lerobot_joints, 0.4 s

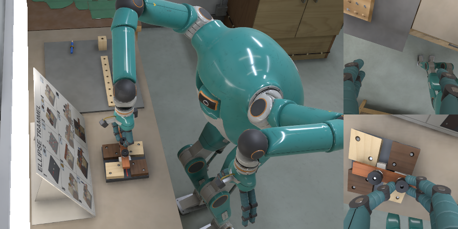R joints 147 33 -114 89 126 -64 156, 490 31 71, -1 0 -100, 5 -100 0, 15, tips 0 -17 146, 12 16 146, -12 16 147. L joints 68 132 -30 106 -53 95 -78, 353 463 238, 0 0 -100, 0 -100 0, 126, tips 0 75 145, 12 -74 147, -12 -74 147. Torso joints 375. Base. Camera 930 986 1339, -37 -57 -73, -89 46 9
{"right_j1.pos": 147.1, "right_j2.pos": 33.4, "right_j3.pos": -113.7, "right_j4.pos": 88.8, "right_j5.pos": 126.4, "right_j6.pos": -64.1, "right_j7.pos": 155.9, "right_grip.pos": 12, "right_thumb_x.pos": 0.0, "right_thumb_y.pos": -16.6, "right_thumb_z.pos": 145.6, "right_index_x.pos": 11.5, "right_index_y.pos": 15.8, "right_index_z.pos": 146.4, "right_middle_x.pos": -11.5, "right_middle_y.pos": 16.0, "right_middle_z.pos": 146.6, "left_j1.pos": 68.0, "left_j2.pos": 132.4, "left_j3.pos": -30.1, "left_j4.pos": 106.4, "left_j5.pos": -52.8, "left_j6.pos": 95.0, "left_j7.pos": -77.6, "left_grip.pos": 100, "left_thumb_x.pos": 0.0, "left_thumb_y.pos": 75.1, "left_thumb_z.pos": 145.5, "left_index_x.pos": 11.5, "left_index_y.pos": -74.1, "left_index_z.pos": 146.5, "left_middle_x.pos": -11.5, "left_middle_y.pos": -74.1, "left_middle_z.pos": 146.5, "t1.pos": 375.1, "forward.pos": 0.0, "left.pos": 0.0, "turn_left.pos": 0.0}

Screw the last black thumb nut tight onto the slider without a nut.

{"right_j1.pos": 147.0, "right_j2.pos": 33.4, "right_j3.pos": -113.7, "right_j4.pos": 88.8, "right_j5.pos": 126.2, "right_j6.pos": -64.0, "right_j7.pos": 155.9, "right_grip.pos": 9, "right_thumb_x.pos": 0.0, "right_thumb_y.pos": -15.6, "right_thumb_z.pos": 145.6, "right_index_x.pos": 11.5, "right_index_y.pos": 14.8, "right_index_z.pos": 146.4, "right_middle_x.pos": -11.5, "right_middle_y.pos": 15.0, "right_middle_z.pos": 146.6, "left_j1.pos": 68.0, "left_j2.pos": 132.4, "left_j3.pos": -30.1, "left_j4.pos": 106.4, "left_j5.pos": -52.8, "left_j6.pos": 95.0, "left_j7.pos": -77.6, "left_grip.pos": 100, "left_thumb_x.pos": 0.0, "left_thumb_y.pos": 75.1, "left_thumb_z.pos": 145.5, "left_index_x.pos": 11.5, "left_index_y.pos": -74.1, "left_index_z.pos": 146.5, "left_middle_x.pos": -11.5, "left_middle_y.pos": -74.1, "left_middle_z.pos": 146.5, "t1.pos": 375.2, "forward.pos": -0.1, "left.pos": -0.1, "turn_left.pos": 0.0}
